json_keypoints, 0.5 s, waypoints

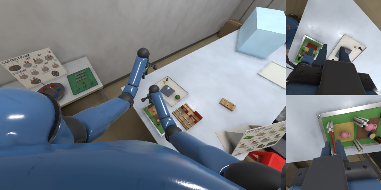R 506 27 100, 0 0 -100, -67 -74 -1, 19. L 653 130 293, 12 -2 -99, 94 -33 12, 36. Base. Camera 98 16 893, 51 12 -85, 23 -97 0
{"right": {"points": [505.4, 26.4, 219.6, 519.1, 41.2, 99.7, 492.8, 12.5, 99.4]}, "left": {"points": [639.1, 132.8, 412.6, 679.8, 121.2, 296.8, 627.0, 139.7, 290.1]}, "base": [0.0, 0.0, 0.000]}

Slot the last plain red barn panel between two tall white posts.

{"right": {"points": [506.4, -81.0, 256.9, 514.1, -61.9, 137.0, 500.0, -99.3, 136.8]}, "left": {"points": [638.8, 132.5, 412.8, 679.6, 120.9, 297.0, 626.7, 139.4, 290.3]}, "base": [-0.1, -0.1, 0.000]}
